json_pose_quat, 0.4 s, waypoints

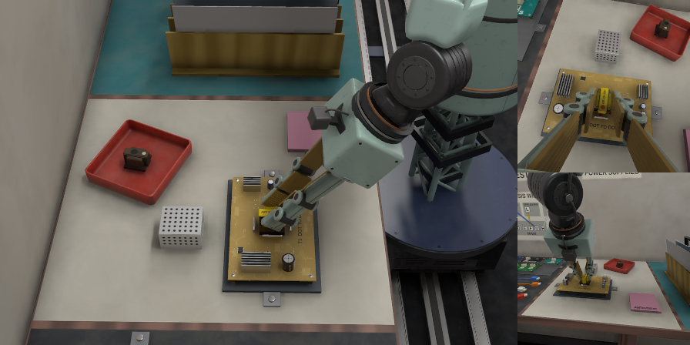R 695 399 69, 50 -22 -84, -40 -91 0, 28. Base. Camera 993 1016 941, -26 -60 -75, -92 39 0
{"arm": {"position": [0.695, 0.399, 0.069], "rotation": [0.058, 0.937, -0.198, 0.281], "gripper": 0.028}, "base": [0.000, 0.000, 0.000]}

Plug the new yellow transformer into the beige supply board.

{"arm": {"position": [0.695, 0.399, 0.055], "rotation": [0.059, 0.937, -0.199, 0.280], "gripper": 0.017}}
